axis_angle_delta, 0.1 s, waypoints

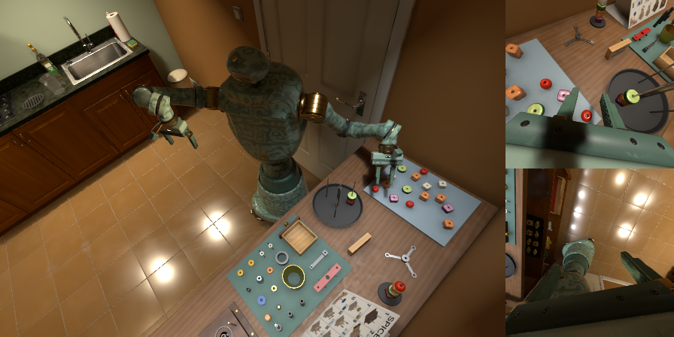R 365 -240 1241, 0 0 -100, 0 -100 0, 110. L 214 566 994, 68 11 -73, 16 -99 0, 40. Base. Camera 885 408 1980, -50 -34 -80, -33 93 -19

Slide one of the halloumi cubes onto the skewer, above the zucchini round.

right position: 0.0 0.0 -0.1; rotation: -0.24 -0.96 0.17 0.2
left position: -1.2 4.2 -0.6; rotation: 0.04 -0.01 1.00 9.6
base: 0.0 0.0 0.0
